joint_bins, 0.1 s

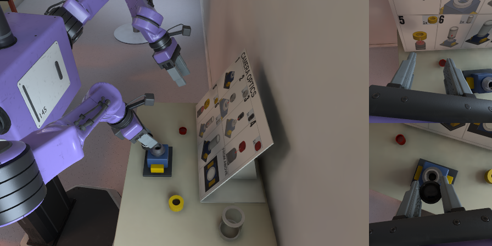R joints 119 33 64 136 52 63 57, 391 -8 127, 41 30 -86, 59 -80 0, 35. L joints 135 68 55 137 54 81 41, 462 214 195, 53 -4 -85, -9 -100 -1, 50. Torso joints 703. Camera 555 -558 749, -8 71 -70, 99 13 3

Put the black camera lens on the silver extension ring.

126 125 128 122 129 127 126 68 128 128 128 128 128 128 128 135 128
